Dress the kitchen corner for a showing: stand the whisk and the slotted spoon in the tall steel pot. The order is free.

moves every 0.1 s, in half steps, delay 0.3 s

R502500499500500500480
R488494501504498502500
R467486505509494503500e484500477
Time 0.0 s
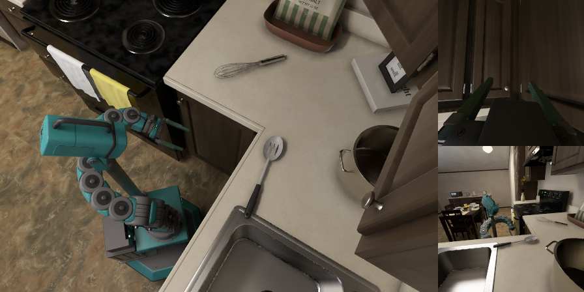C566 R465812394589540478528492596080e378781354

R448478509517492503500e478498467
R431472513521490505500e478488457
R417466517524484508500
R407462517527482508500e487464439
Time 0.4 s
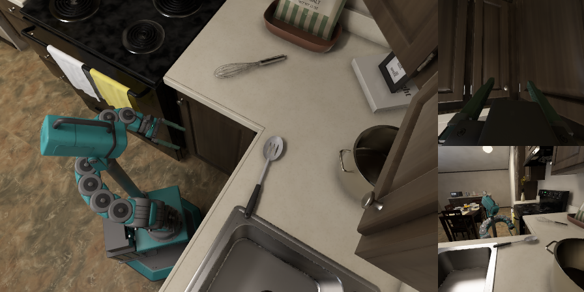C566 R459810395589542482525488596069e377781351

R402460516528482510500e492462438
R400460517528482510500e488476443
R400460512530482509500
R397458509530480509500
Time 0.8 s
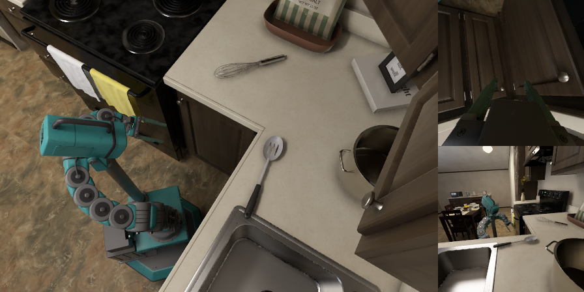C566 R440802398587549501515471594060e372776339

R398458506530480509500
R397456502532478508500
R402456494532480508500
R404454483533480509500
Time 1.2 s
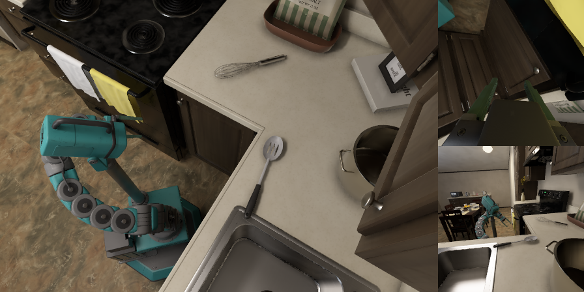C566 R417793400582551525504451587060e369773327

R412456470532482512500
R419454456533484514500
R433454444533486516500
R446454430532488519500
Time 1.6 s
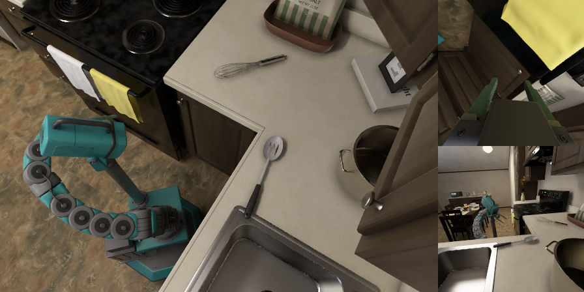C566 R396784398574547548496432573060e366773315

R456458421531490520500
R464460415529492521500
R472462413528492524500
R480464410528494524500
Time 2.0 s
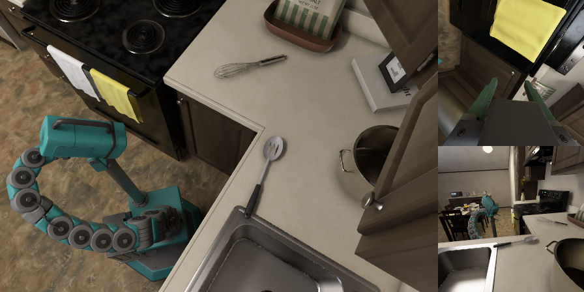C566 R381774384562541566499416554060e366775297

R485466406528496524500
R489468406528496524500
R498472405527496525500
R505472400527498525500
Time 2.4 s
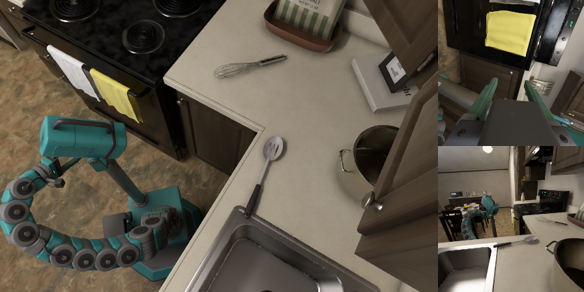C566 R375766365551535578513407534060e370779278

R515470401525500526500
R529468403524500525500
R548466414519502521500
R564462427515506519500
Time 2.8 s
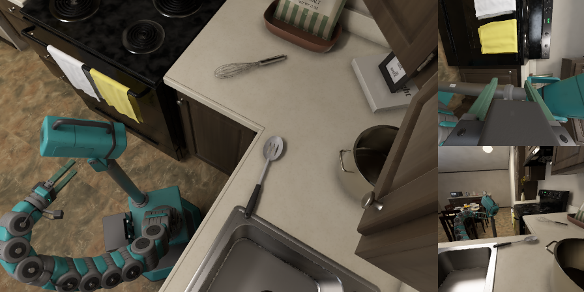C566 R375760343543527586530406514060e374785259

R575462447510508515500
R580466465505510511500
R579472481500512507500
R574476491496510505500
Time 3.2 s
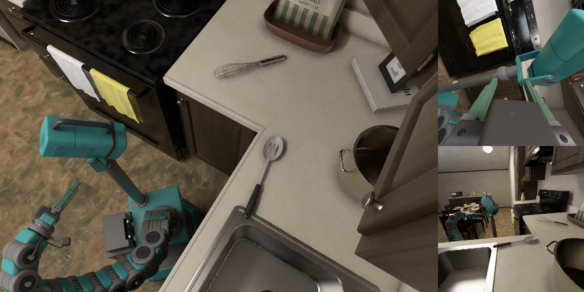C566 R386752324540521589546411500060e380789244

R567480498497510502500
R556484501497508502500
R537490501498506501500
hold
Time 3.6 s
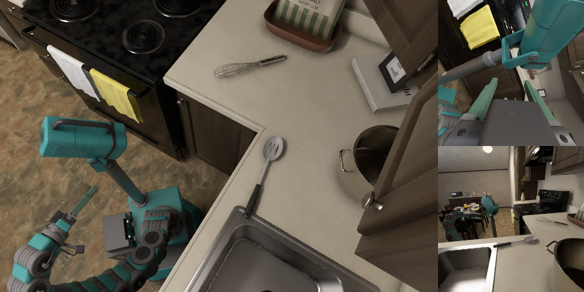C566 R402746320544524586551414498060e386784240

hold
R501498502
hold
R501494502
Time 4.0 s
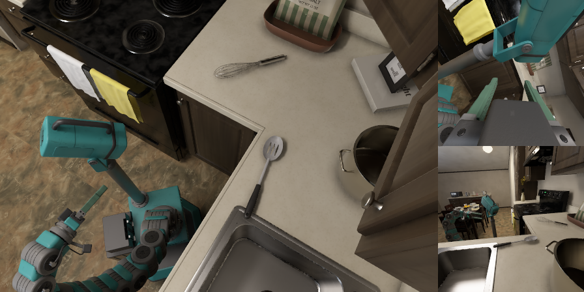C566 R408744320547525585551414497060e389781241

R501484502e501482502
R502468503e503466501
R502454503e501454502
R503452501e499452503
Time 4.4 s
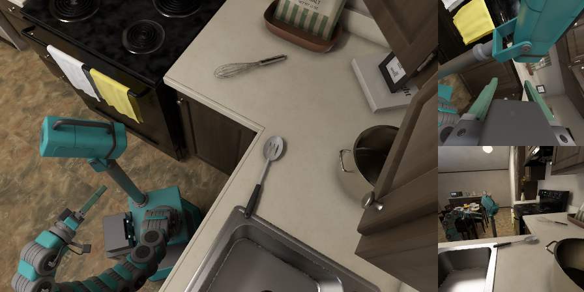C566 R408743320547525584551414497060e389781241

R503460501e498462501
R502466503e498466501
R501468504e497468499
R501464502e497464499
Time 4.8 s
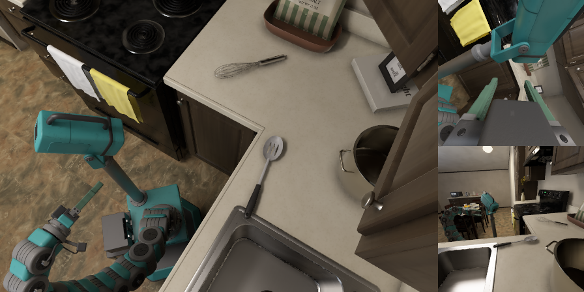C566 R409734320547525585551414497060e389772241

R503464501e499464498
R502466503e499464498
R502472503e495472496
R501486502
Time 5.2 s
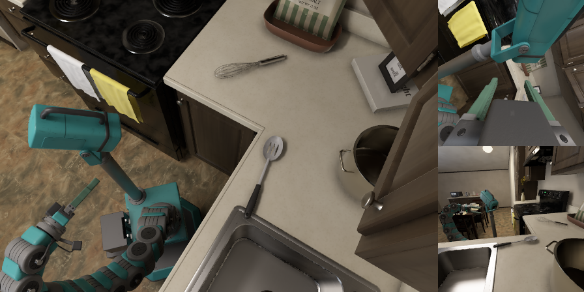C566 R408726320547525585551414497060e389764241

hold
hold
hold
hold
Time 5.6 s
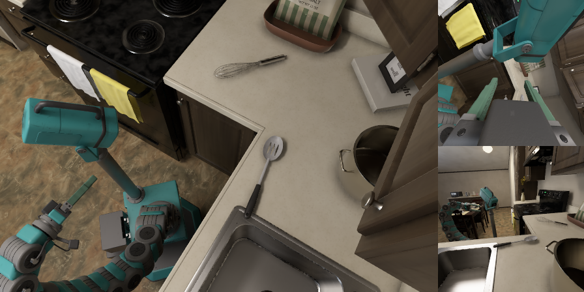C566 R409722320547525585551414497060e389759241

hold
R504498502
R507494507497500499500
R509492513494502499500e493484512
R514490517493502497500e487482513
R519486521493502497500e490480517
